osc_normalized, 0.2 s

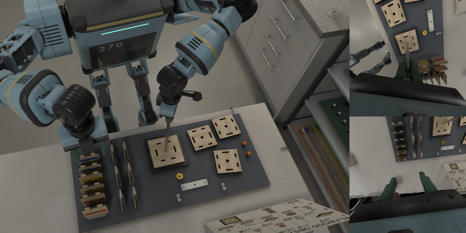R 569 -230 454, 8 -1 -100, 1 100 -1, 60. L 453 56 308, 0 1 -100, 80 -59 -1, 11. Base. Camera 984 -207 1250, -47 25 -84, 38 92 7

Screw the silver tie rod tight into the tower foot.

[0.000, 0.000, 0.000, 0.000, 0.000, 0.000, -0.09, 0.000, 0.000, 0.000, 0.001, 0.005, -0.299, 1.00, 0.000, 0.000, 0.000]
